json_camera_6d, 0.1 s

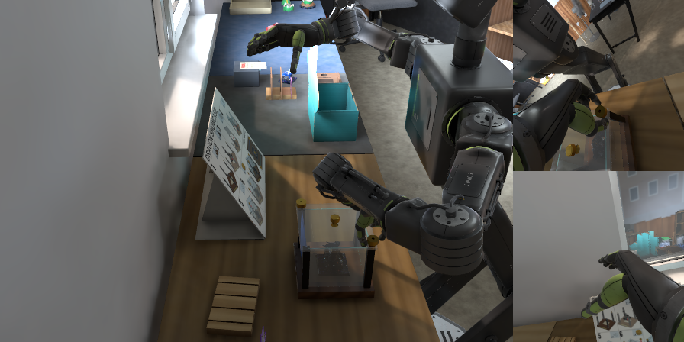R 39 -273 1296, -49 80 -34, -87 -48 13, 96, tips 15 -12 123, 21 106 124, 4 106 125, -13 107 122, -28 104 102. L 260 150 1193, 3 84 55, -93 23 -30, 19, tips 16 -24 124, 15 -70 126, 6 -44 64, -10 -42 57, -22 -41 51. Camera 1754, -2 -84 -54
{"right": {"position": [0.039, -0.273, 1.296], "rotation": [0.063, -0.359, -0.931, -0.869, -0.479, 0.126], "gripper": 0.096, "thumb": [0.015, -0.012, 0.123], "index": [0.021, 0.106, 0.124], "middle": [0.004, 0.106, 0.125], "ring": [-0.013, 0.107, 0.122], "little": [-0.028, 0.104, 0.102]}, "left": {"position": [0.260, 0.150, 1.193], "rotation": [0.378, 0.499, -0.780, -0.925, 0.228, -0.303], "gripper": 0.019, "thumb": [0.016, -0.024, 0.124], "index": [0.015, -0.070, 0.126], "middle": [0.006, -0.044, 0.064], "ring": [-0.010, -0.042, 0.057], "little": [-0.022, -0.041, 0.051]}}

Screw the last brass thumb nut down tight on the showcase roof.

{"right": {"position": [0.039, -0.273, 1.296], "rotation": [0.064, -0.359, -0.931, -0.869, -0.480, 0.125], "gripper": 0.096, "thumb": [0.015, -0.012, 0.123], "index": [0.021, 0.106, 0.124], "middle": [0.004, 0.106, 0.125], "ring": [-0.013, 0.107, 0.122], "little": [-0.028, 0.104, 0.102]}, "left": {"position": [0.260, 0.150, 1.193], "rotation": [0.378, 0.499, -0.780, -0.925, 0.228, -0.303], "gripper": 0.019, "thumb": [0.016, -0.023, 0.124], "index": [0.015, -0.070, 0.126], "middle": [0.006, -0.044, 0.070], "ring": [-0.010, -0.040, 0.062], "little": [-0.022, -0.040, 0.055]}}
